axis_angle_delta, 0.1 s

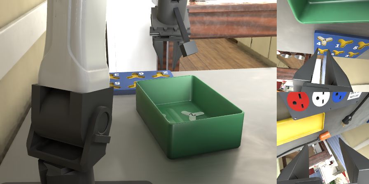R 322 -349 114, 50 43 -75, -30 90 31, 75. L 406 155 61, 42 5 -91, -3 100 4, 23. Camera -246 215 267, 93 0 -38, 0 -100 -1

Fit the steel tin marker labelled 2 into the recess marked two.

right position: 0.0 0.0 0.0
left position: -4.2 -1.4 3.0; rotation: -0.12 -0.77 -0.62 6.2; gripper: 2.3
